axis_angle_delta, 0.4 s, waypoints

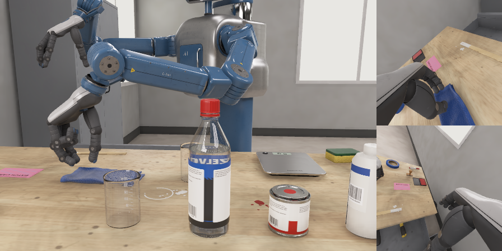R 778 -64 1225, 0 0 -100, 100 0 0, 136, tips 21 -15 175, 30 148 177, 6 149 178, -18 150 173, -40 147 146. L 902 397 961, -8 11 -99, -65 75 13, 35, tips 22 -39 176, 33 -95 178, 9 -95 178, -14 -57 94, -30 -55 85. Camera 1198 1218 1199, -62 -76 -18, -77 64 0

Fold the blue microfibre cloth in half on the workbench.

right position: -0.1 0.1 0.1; rotation: -0.93 -0.34 -0.16 0.1
left position: -9.1 7.4 -0.3; rotation: -0.77 -0.63 -0.06 9.7; gripper: 3.2; thumb: 0.0 -0.1 0.1; index: 0.0 0.1 0.0; middle: 0.0 0.1 0.0; ring: 0.0 0.0 0.0; little: 0.0 -0.1 -0.1
